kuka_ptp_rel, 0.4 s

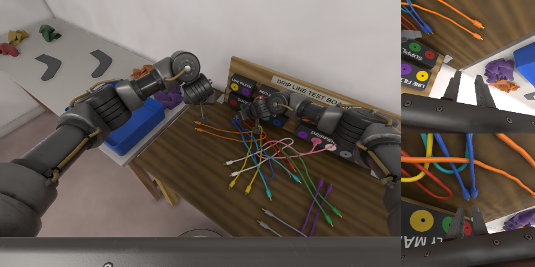R joints 64 28 -86 67 -36 -21 89, 705 -200 66, 52 23 -82, -41 91 0, 16. L joints 70 2 -67 76 -84 -57 143, 649 -1 218, 59 -5 -81, 8 100 0, 28. Torso joints 858. Base. Head 0 54. Camera 124 1 724, 58 0 -81, 0 -100 0

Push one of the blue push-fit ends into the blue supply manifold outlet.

R: PTP_REL {A1 -2.23, A2 -0.24, A3 -0.70, A4 -2.48, A5 3.00, A6 2.05, A7 -3.46}
L: PTP_REL {A1 -0.04, A2 0.17, A3 0.03, A4 0.08, A5 0.15, A6 0.07, A7 -0.17}
